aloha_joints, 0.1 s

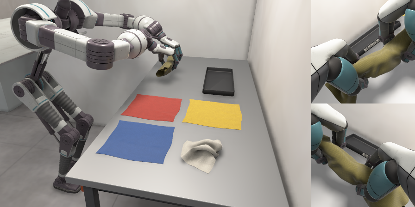R joints 112 25 -92 111 34 -72 90, 728 146 938, 17 22 -96, 97 15 20, 17, tips 24 40 152, 29 80 154, 6 75 153. L joints 94 68 -69 120 47 -54 50, 733 265 941, 19 -8 -98, -96 19 -21, 0, tips 22 -50 151, 29 -71 153, 6 -70 153. Torso joints 404. Base. Camera 1013 -1356 1435, -22 87 -44, 97 24 0
[1.643, 1.188, -1.210, 2.097, 0.816, -0.944, 0.876, 0.00, 0.022, -0.050, 0.151, 0.029, -0.071, 0.153, 0.006, -0.070, 0.153, 1.960, 0.429, -1.602, 1.946, 0.592, -1.248, 1.578, 0.14, 0.024, 0.040, 0.152, 0.029, 0.080, 0.154, 0.006, 0.075, 0.153, 0.404, 0.000, 0.000, 0.000]

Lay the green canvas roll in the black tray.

[1.668, 1.145, -1.209, 2.038, 0.849, -0.956, 0.840, 0.00, 0.022, -0.056, 0.149, 0.029, -0.065, 0.152, 0.006, -0.070, 0.152, 1.977, 0.428, -1.599, 1.892, 0.626, -1.200, 1.535, 0.02, 0.023, 0.050, 0.150, 0.029, 0.070, 0.152, 0.006, 0.075, 0.153, 0.403, 0.000, 0.000, 0.000]
